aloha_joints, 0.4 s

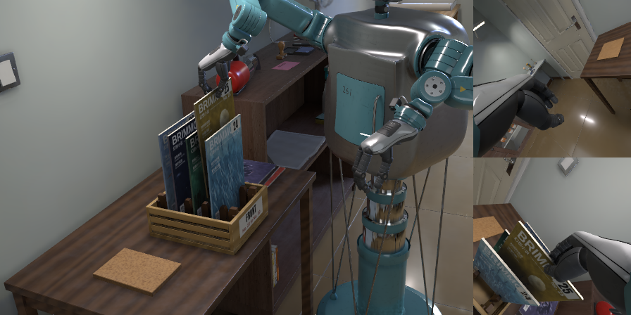R joints 130 14 -113 88 92 -98 110, 518 -125 400, -7 -6 -100, 69 -72 0, 0, tips 15 42 122, 21 58 123, 4 55 124. L joints 134 95 -123 131 61 -60 44, 437 382 313, 17 0 -99, -99 0 -17, 25, tips 15 -27 124, 22 -67 125, 4 -67 125. Torso joints 348. Base. Camera 1153 1123 842, -44 -80 -41, -86 51 -6
[2.341, 1.650, -2.139, 2.291, 1.063, -1.050, 0.775, 0.26, 0.015, -0.027, 0.124, 0.022, -0.067, 0.125, 0.004, -0.067, 0.125, 2.276, 0.244, -1.972, 1.544, 1.605, -1.703, 1.913, 0.00, 0.015, 0.042, 0.122, 0.021, 0.058, 0.123, 0.004, 0.055, 0.124, 0.348, 0.000, 0.000, 0.000]

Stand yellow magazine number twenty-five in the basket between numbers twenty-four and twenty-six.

[2.341, 1.651, -2.140, 2.291, 1.064, -1.049, 0.774, 0.26, 0.015, -0.028, 0.124, 0.022, -0.067, 0.125, 0.004, -0.067, 0.125, 2.231, 0.159, -1.968, 1.376, 1.583, -1.693, 1.843, 0.00, 0.014, 0.052, 0.118, 0.020, 0.052, 0.122, 0.004, 0.050, 0.121, 0.348, 0.000, 0.000, 0.000]
